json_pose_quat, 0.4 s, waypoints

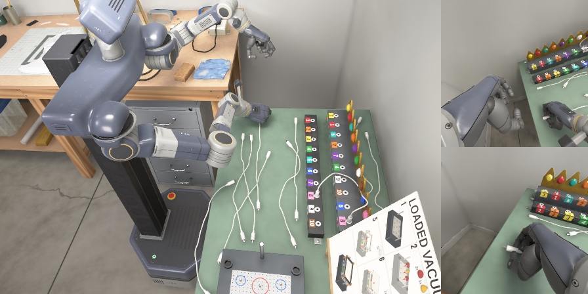R 440 286 12, -2 50 -87, 100 4 0, 0, tips 18 34 106, 19 56 107, 6 43 71, -10 41 63, -21 39 56. L 441 352 259, 4 -25 -97, -98 -17 0, 17, tips 17 -24 106, 17 -69 108, 6 -44 74, -10 -40 66, -21 -39 60. Base. Camera 533 -791 1032, -18 64 -74, 98 15 -11
{"right": {"position": [0.440, 0.286, 0.012], "rotation": [0.185, -0.671, -0.695, -0.180], "gripper": 0.000, "thumb": [0.018, 0.034, 0.106], "index": [0.019, 0.056, 0.107], "middle": [0.006, 0.043, 0.071], "ring": [-0.010, 0.041, 0.063], "little": [-0.021, 0.039, 0.056]}, "left": {"position": [0.441, 0.352, 0.259], "rotation": [0.084, 0.760, -0.637, 0.099], "gripper": 0.017, "thumb": [0.017, -0.024, 0.106], "index": [0.017, -0.069, 0.108], "middle": [0.006, -0.044, 0.074], "ring": [-0.010, -0.040, 0.066], "little": [-0.021, -0.039, 0.060]}, "base": [0.000, 0.000, 0.000]}

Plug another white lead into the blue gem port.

{"right": {"position": [0.440, 0.286, 0.047], "thumb": [0.018, 0.040, 0.103], "index": [0.020, 0.050, 0.105], "middle": [0.007, 0.043, 0.066], "ring": [-0.010, 0.041, 0.059], "little": [-0.021, 0.040, 0.054]}, "left": {"position": [0.441, 0.352, 0.258], "rotation": [0.083, 0.760, -0.637, 0.099]}}
